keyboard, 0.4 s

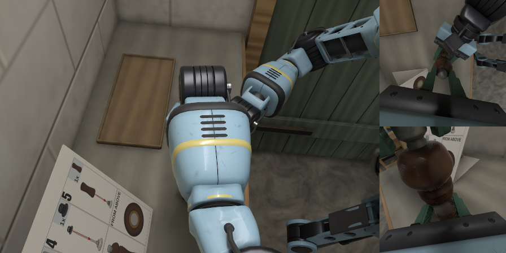R 34 711 353, -57 51 -64, -75 0 66, 46. L 38 587 359, 0 100 1, 90 0 -43, 31. Base. Camera 766, 4 80 59, 100 -5 0

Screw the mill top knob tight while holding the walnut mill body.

R> x10 L> q46
